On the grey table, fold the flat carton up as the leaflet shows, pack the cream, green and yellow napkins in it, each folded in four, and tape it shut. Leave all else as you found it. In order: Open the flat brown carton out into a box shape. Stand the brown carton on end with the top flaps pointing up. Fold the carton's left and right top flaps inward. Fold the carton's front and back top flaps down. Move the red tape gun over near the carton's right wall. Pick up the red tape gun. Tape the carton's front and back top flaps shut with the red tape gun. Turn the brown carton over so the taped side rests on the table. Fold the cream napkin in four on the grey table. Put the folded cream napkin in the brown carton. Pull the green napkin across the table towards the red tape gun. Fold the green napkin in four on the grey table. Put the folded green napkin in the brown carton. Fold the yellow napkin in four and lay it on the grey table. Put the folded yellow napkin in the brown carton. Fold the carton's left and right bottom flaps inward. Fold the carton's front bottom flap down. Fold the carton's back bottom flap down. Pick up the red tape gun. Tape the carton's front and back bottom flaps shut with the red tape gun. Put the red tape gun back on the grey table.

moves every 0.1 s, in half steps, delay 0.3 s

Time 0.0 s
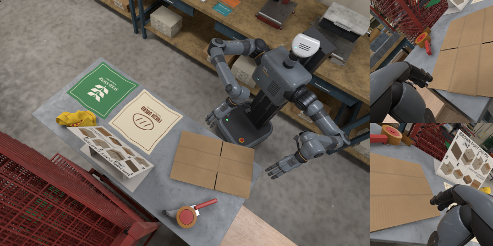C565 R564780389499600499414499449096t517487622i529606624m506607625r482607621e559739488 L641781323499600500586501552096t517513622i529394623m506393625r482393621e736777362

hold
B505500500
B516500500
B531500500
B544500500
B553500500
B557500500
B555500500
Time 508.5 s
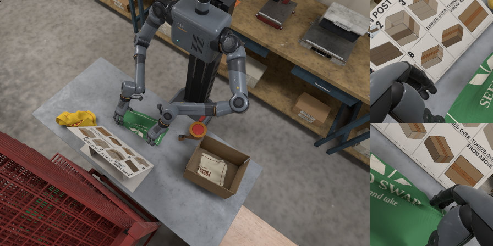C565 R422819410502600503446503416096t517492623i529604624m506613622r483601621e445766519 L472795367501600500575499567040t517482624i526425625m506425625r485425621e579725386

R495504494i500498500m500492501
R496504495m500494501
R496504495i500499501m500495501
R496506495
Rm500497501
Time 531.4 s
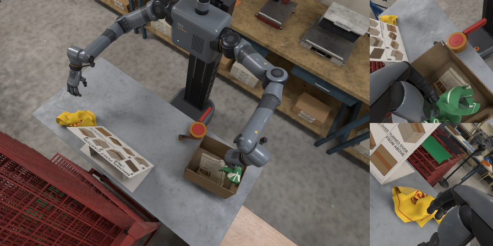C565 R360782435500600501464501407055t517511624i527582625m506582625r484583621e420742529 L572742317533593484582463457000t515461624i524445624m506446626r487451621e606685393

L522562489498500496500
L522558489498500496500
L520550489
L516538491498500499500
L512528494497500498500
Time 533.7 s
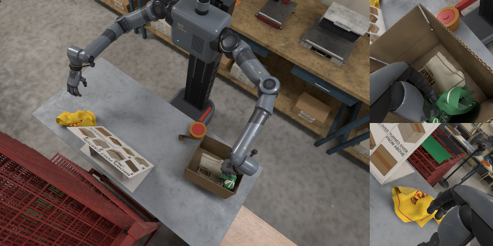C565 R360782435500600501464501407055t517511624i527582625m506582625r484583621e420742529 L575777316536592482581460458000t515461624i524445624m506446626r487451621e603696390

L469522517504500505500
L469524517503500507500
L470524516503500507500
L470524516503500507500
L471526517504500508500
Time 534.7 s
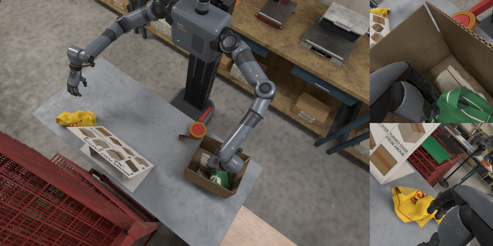C565 R360782435500600501464501407055t517511624i527582625m506582625r484583621e420742529 L558790325524596488586473456000t515461624i524445624m506446626r487451621e601701388

L475532515506500509500
L476532513505500511500
L478532511505500511500e483518493
L478532511503500509500
L478532511503500509500
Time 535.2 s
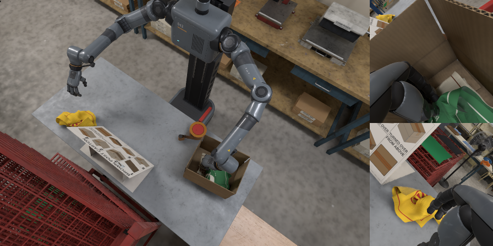C565 R360782435500600501464501407055t517511624i527582625m506582625r484583621e420742529 L552798328517598492587481455000t515461624i524445624m506446626r487451621e598705388

L479534512508500510500
L480534511506500512500
L484528509505500511500
L490524508504500508500
L491518506503500507500
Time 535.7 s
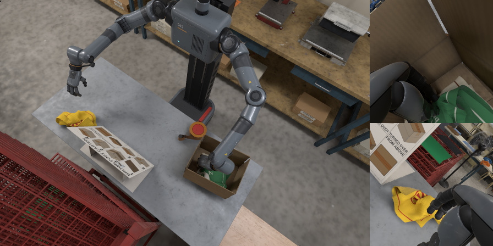C565 R360782435500600501464501407055t517511624i527582625m506582625r484583621e420742529 L545808332506600498589493454000t515461624i524445624m506446626r487451621e593713386

L495512504503500507500
hold
hold
hold
hold
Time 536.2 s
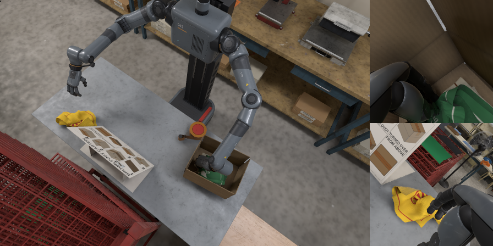C565 R360782435500600501464501407055t517511624i527582625m506582625r484583621e420742529 L543812333500600500589500454000t515461624i524445624m506446626r487451621e591718387

L504500498t505473488
L508498496t504483493i499507497m500503497r500495501
L508498496t502503499i501493500m500491499r499486501
L508498496t502517500i502484500m500482500r498479500
L507498497t501520500i502483500m500484499
L507498497m500490500r499492499
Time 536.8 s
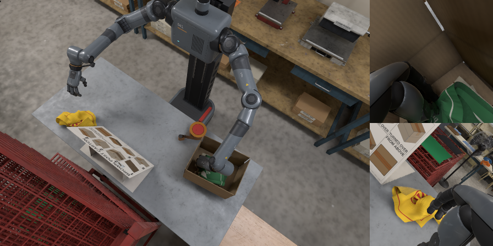C565 R360782435500600501464501407055t517511624i527582625m506582625r484583621e420742529 L544812332500600500589500454001t516460623i524443624m506443625r487446622e591718387

Lt500507500i500496500r500495499
L504498498t500502500
hold
hold
hold
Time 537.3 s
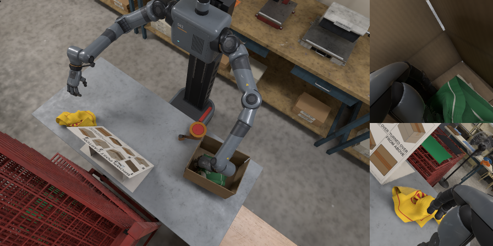C565 R360782435500600501464501407055t517511624i527582625m506582625r484583621e420742529 L545812332500600500589500454036t517480623i526427624m506427625r485428621e591718387

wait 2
L500488500
L500476500
L500464500
L500456500
L503452499e516466499
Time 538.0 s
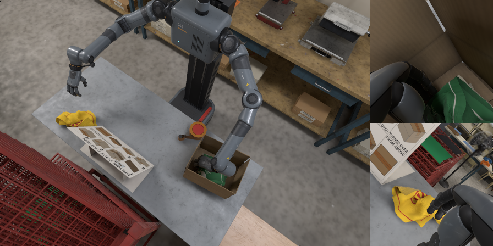C565 R360782435500600501464501407055t517511624i527582625m506582625r484583621e420742529 L545809331500600500589500454036t517480623i526428624m506427625r485428621e593716387

L504452498
L505454496
L504456498
L507462497
L506468499
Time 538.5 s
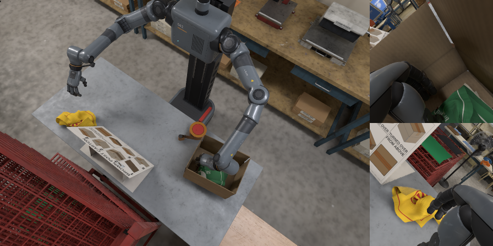C565 R360782435500600501464501407055t517511624i527582625m506582625r484583621e420742529 L546797331500600500589500454036t517480623i526428624m506427625r485428621e597708387

L503478499
L501484498
L501492498
hold
hold
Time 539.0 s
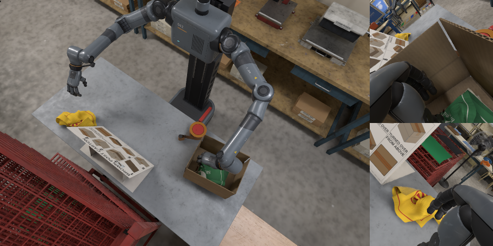C565 R360782435500600501464501407055t517511624i527582625m506582625r484583621e420742529 L547789331500600500589500454036t517480623i526428624m506427625r485428621e600705388

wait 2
R496502492500498500500m500501500 L504482498t500503500i500497500m500497500r500496500
R488504482500494500500 L506462495t500508500i501491500m500491500r499491500
R480510472500492500500 L507444493t500512500i501488500m500488500r499488500
R476514464500490500500 L508432496t500509500e512464504
R471518458500490500500 L504424498
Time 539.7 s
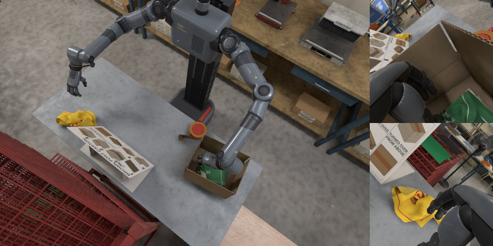C565 R359783434500600502465502406055t517511624i527582625m506583625r484583621e420742527 L548786330500600500589500454039t517481623i526426624m506426625r485425621e601703389

R469520454499490502500 L502426501
R467524453499490502500 L492430512
R467524453500490500500 L481434521501498498500
R469522454500490500500 L468442532
R475526459500492500500e507438391 L462448537
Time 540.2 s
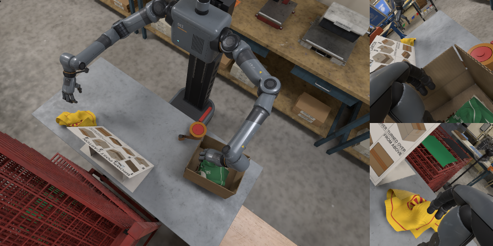C565 R352788424501600501474502403056t517511624i527582625m506583625r484583621e418738508 L549768330500600500589500454059t517491623i527415624m506415625r484415621e606694391

R487524469500494500500e512420391 L464460538
R487506491501498503500e512432426 L465470537502498501500
Re506470470 L472480530
R494498505 L485488519
hold
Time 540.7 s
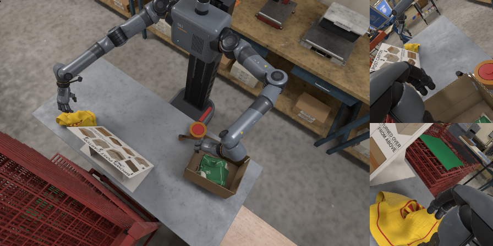C565 R347794413502600501482502402056t517511624i527582625m506583625r484583621e420721482 L540754339501600500589499455060t517491623i527415624m506415625r484415621e610688395

L498500499
R500500500500500500500
R498500499499500502500t500498500i500503500m500502500r500502500e498506511 L499500502
R498500499497500505500e484526545 L489496512
R503502502495498507500i500502500r500502500 L478494521499498502500
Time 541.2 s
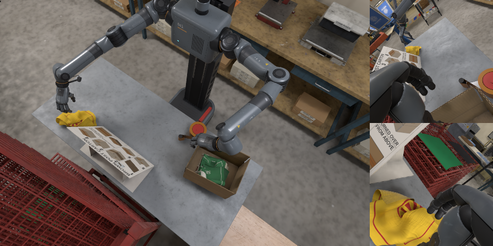C565 R345793414500600501481501402056t517511624i527582625m506583625r484583621e420721481 L537752342501600501590500456060t517491623i527415624m506415625r484415621e610688395

R507504505492496509500 L468492532
R506504502490496510500 L465492537
R506504499489496512500 L463492535500498500500
R507506497488494514500 L465494534
R506508499488494514500 L463496535499498502500
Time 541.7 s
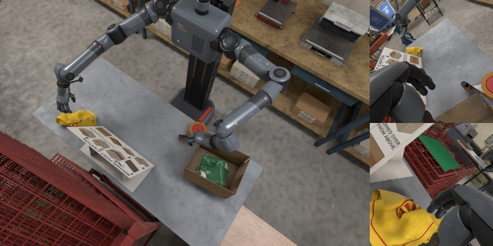C565 R346793413494600497483496402059t517509624i527585625m506585625r484585621e416729496 L532751347500600501590500456060t517491623i527415624m506415625r484415621e611686396

R503508499488496514500 L462496537499498502500
R503510499488496514500 L462494537
R503514502490494515500 L462496537499496502500e496490499
R503518499492496512500 L462500537502496504500
R501524498494498508500 L465502537504496505500
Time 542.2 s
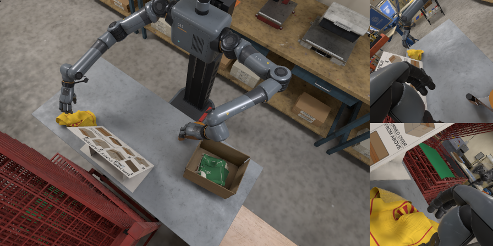C565 R346795412482597486489484402059t517509624i527585625m506585625r484585621e416734506 L522749356500600500591500458060t517491623i527415624m506415625r484415621e611686396

R501530498495498507500 L465504537503496507500
R501534498495498507500 L466504535503496507500
R501540498494498505500 L465504537504496508500
R501542498494498505500 L465506537503494509500
R499540497 L467506538503494509500
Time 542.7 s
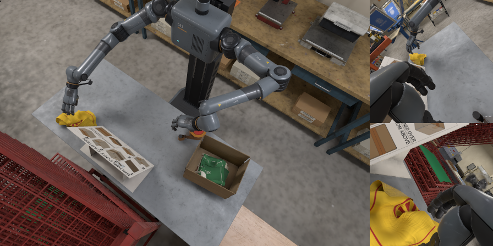C565 R346801412474594479494477403059t517509624i527585625m506585625r484585621e418738507 L511750366496600501592504461060t517491623i527415624m506415625r484415621e610685395

R497536498 L471506536503494509500
R497532498 L477504530503494509500
R498526499 L483504525503494509500
R498518499 L488504518503496507500
R500514500 L492502512502498504500
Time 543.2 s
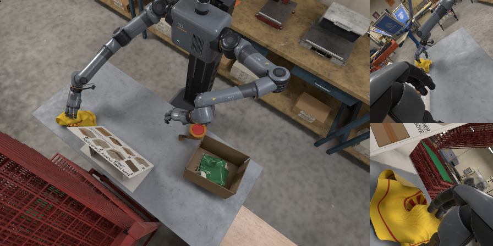C565 R346811411471593476496474404059t517509624i527585625m506585625r484585621e421741501 L503751375489599504593512466060t517491623i527415624m506415625r484415621e610686395

hold
R501502498
Rt500499500
L500500500
hold
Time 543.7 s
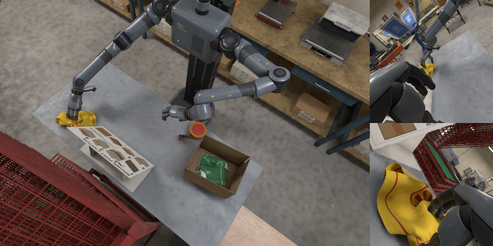C565 R346816411472593476496474404060t516509624i527585625m506585625r484585621e423739493 L500752379483598505593518469060t517491623i527415624m506415625r484415621e610686395

Rt501504500i500496500m500496500r500496500
R499504502i500495500m500495500r500495500
Rm500495500
Rt500504500i500495500m500495500r500495500
Rt500504500i500495500m500495500r500495500
Rt500504500i500495500m500495500r500495500
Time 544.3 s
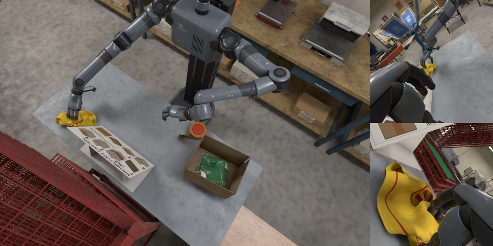C565 R346816411471593476496474404054t517511624i527581625m506581625r484581621e423739492 L500752379483598505593518469060t517491623i527415624m506415625r484415621e610686395

Rt501504500i500495500m500495500r500495500
Rt501505500i500495500m500495500r500495500
Ri499495500m500495500r500495500
Rt500505500i499495500m500495500r500495500
R500502500t500505500i499495500m500495500r500495500
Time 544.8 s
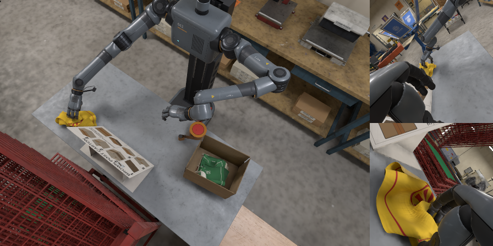C565 R346816411472593476496474404041t516516624i526573625m506573625r485573621e423738491 L500752379483598505593518469060t517491623i527415624m506415625r484415621e610686395

Rt500505500i499494500m500495500r500495500
Rt500505500i499494500m500495500r500495500
R499500497t500505500i499494500m500495500r500494500
R498502499t500505500i499494500m500495500r500494500
Rt500505500i499494500m500495500r501494500
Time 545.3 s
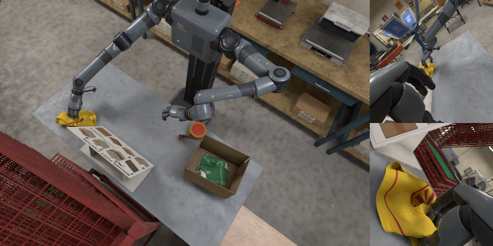C565 R346817411472593476496474404026t517523624i525565625m506565625r486565621e423738491 L500752379483598505593518469060t517491623i527415624m506415625r484415621e610686395

Rt500505500i499494500m500495500r501494500
R501502498t500505500i499493500m500495500r501494500
Rt500506500i499493500m500495500r501494500
Rt500506500i499493499m500495500r501494500
Rt500506500i499494499m500494500r501494500
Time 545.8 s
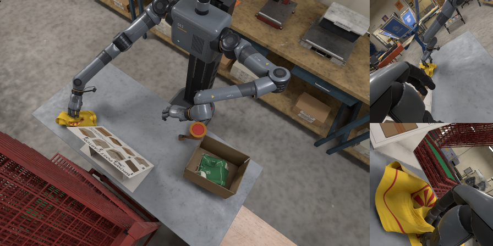C565 R346817411471593476496474404010t517530624i524556625m506557625r487556621e424736488 L500752379483598505593517469060t517491623i527415624m506415625r484415621e610686395

Rt500506500m500494500r500495499
Rt500507500i500497499m500494500
Rt501508498i500496498m500497498
Rt502519494i499490496m500494496
R500500500t503529489i499485494m500490495
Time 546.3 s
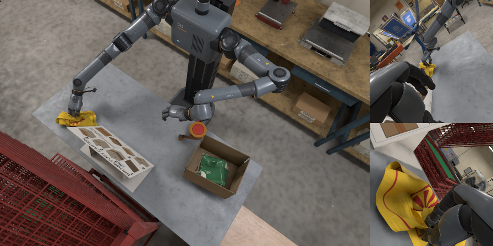C565 R346817411471593476496474404000t516534625i524550625m506551626r487548621e424736487 L499752379483598505593518469060t517491623i527415624m506415625r484415621e610686395

Rt504532486i499483492m500489494
Rm500489494
hold
Rt504531487
hold
hold
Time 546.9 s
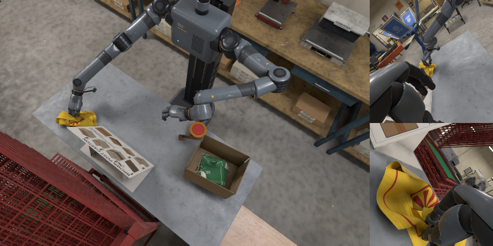C565 R346817411472593476496474404000t516535625i524550625m506552626r487548621e424736487 L499752379483598505593517469060t517491623i527415624m506415625r484415621e610686395

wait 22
R495488504501500503500e498528535
R498478506e495542564
R504470508500500500500e492532575
R510466510
R510462510
R510462510
R510462510
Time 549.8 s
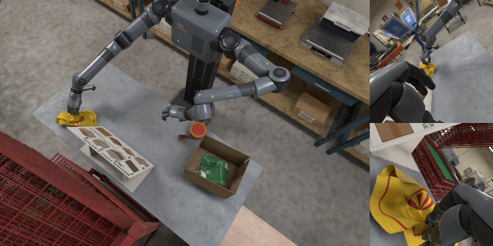C565 R346811412471593477496474403000t516535625i524550625m506552626r487548621e422743502 L499752379483598506593517469060t517491623i527415624m506415625r484415621e610687395

R511462512
R513462514
R511464515
R508470513
R506476509
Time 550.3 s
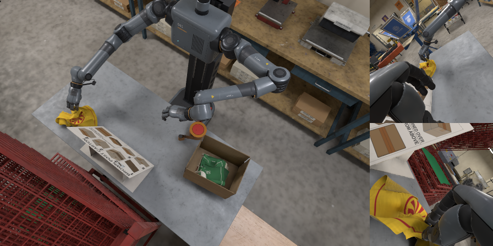C565 R349801415471593476496474403000t516535625i524550625m506552626r487548621e420743515 L499752379483598506593518469060t517491623i527415624m506415625r484415621e610686395

R505482506
R504488505
hold
R500498500
hold
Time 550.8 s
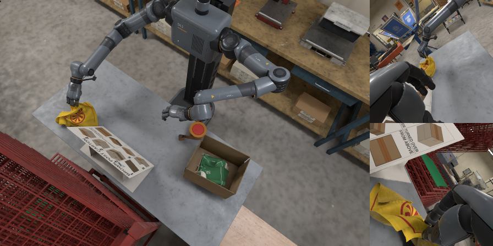C565 R351795418471593476496474404000t516535625i524550625m506552626r487548621e420743520 L499752379483598506593518469060t517491623i527415624m506415625r484415621e610686395

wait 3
R504486508497500498500
R510470514496500495500
R514454519496502495500
R516446523495504494500
R519442525495504494500
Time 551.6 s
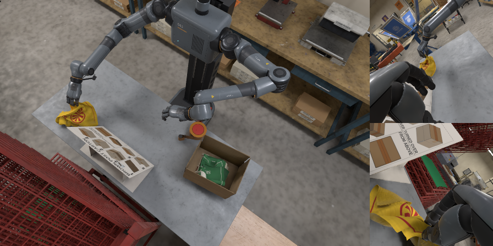C565 R351794418471593476496473404000t516535625i524550625m506552626r487548621e420742522 L499752379483598506593517469060t517491623i527415624m506415625r484415621e610686395

R520442524495502494500
R519442522495502494500
R519442522495502494500
R520444524495502497500
R522444525497504498500
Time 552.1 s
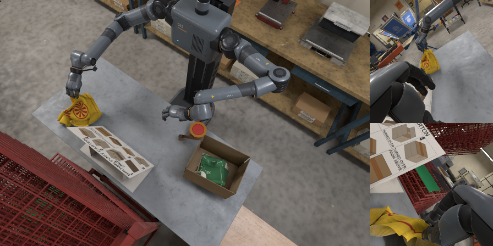C565 R356778425476593471491469405000t516535625i524550625m506552626r487548621e419739536 L499752379483598506593518469060t517491623i527415624m506415625r484415621e610686395

R525444524498506499500
R527442521497504501500
R525444520496504499500
R525446520497504498500
R526446518498504499500
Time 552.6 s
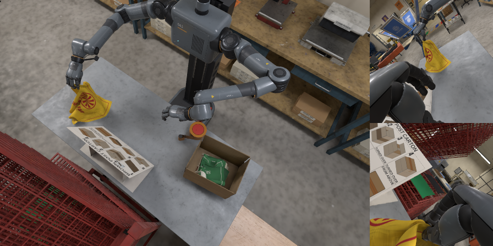C565 R362763431476592469487465407000t516535625i524550625m506552626r487548621e421734546 L499752379483598506593518469060t517491623i527415624m506415625r484415621e610686395

R529444518497504501500
R530444516497504501500
R530444513497504501500
R530444509496504499500
R533444506496504499500
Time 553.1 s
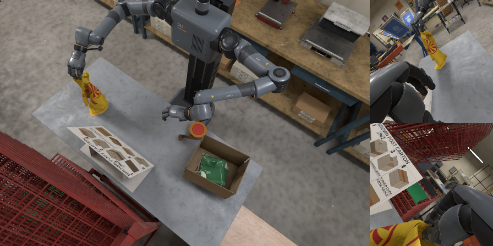C565 R370747436475591467483462409000t516535625i524550625m506552626r487548621e422730554 L499752379483598506593518469060t517491623i527415624m506415625r484415621e610686395

R535446502498504499500
R538448497498504499500
R539448493497504501500
R541452490497502501500
R545454487497502501500
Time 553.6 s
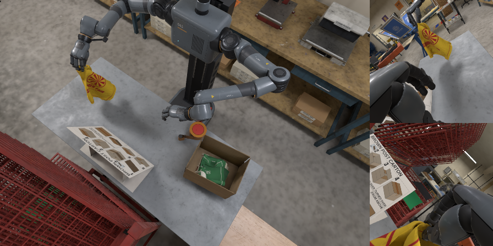C565 R377734438474590465480460411000t516535625i524550625m506552626r487548621e423728557 L499752379483598506593517469060t517491623i527415624m506415625r484415621e610686395

R547456484497502501500
R549460482497502501500
R551466479496504499500
R553474476
R555480473498504499500
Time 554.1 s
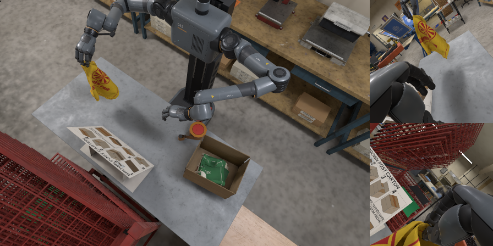C565 R389721435473589464478457412000t516536625i524550625m506552626r487548621e421726555 L499752379483598505593517469060t517491623i527415624m506415625r484415621e610686395

R556484471
R555486470498502499500
R554488467498502499500
R554492467498504499500
R546494471
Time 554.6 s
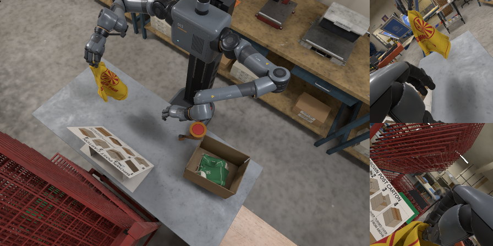C565 R404714428472588463474455414000t516536625i524550625m506552626r487548621e417723548 L499752379483598505593517469060t517491623i527415624m506415625r484415621e610686395

R536496476499502497500
R526498484
R518500488
R509500494
hold
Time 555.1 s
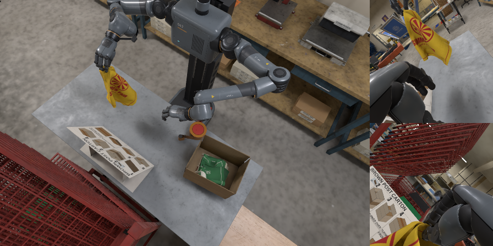C565 R417712420472588463471455415000t516536625i524550625m506552626r487548621e412720538 L500752379483598505593517469060t517491623i527415624m506415625r484415621e610686395

hold
hold
hold
hold
hold
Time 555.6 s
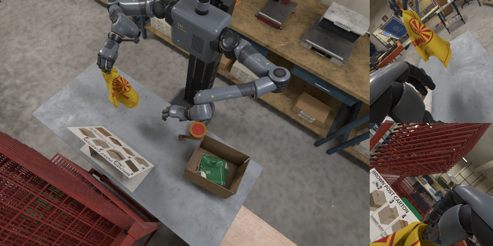C565 R419712419472588462471455416000t516536625i524550625m506552626r487548621e412720535 L499752379483598505593517469060t517491623i527415624m506415625r484415621e610686395

hold
hold
hold
hold
hold
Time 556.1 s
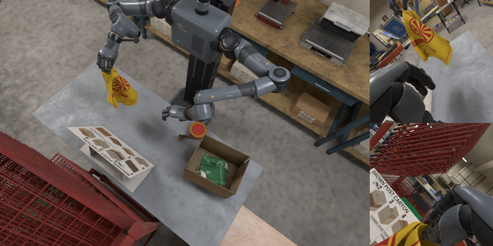C565 R419712419472588462471455416000t516536625i524550625m506552626r487548621e412720535 L499752379483598505593518469060t517491623i527415624m506415625r484415621e610686395

hold
hold
hold
hold
hold
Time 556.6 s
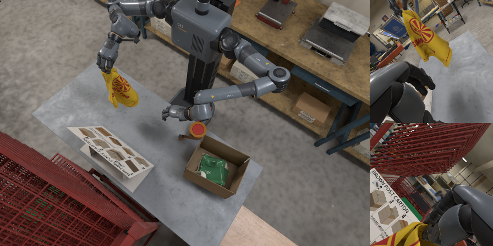C565 R419712419472588462471455416000t516536625i524550625m506552626r487548621e412720535 L499752379483598505593518469060t517491623i527415624m506415625r484415621e610686395

hold
hold
hold
hold
hold
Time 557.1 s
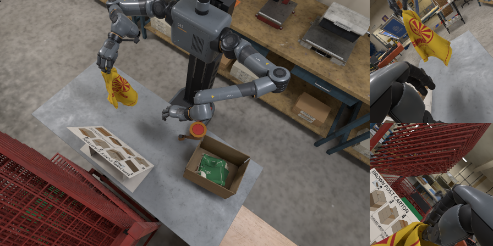C565 R419712419472588462471455416000t516536625i524550625m506552626r487548621e412720535 L499752379483598505593518469060t517491623i527415624m506415625r484415621e610686395

hold
hold
hold
hold
hold
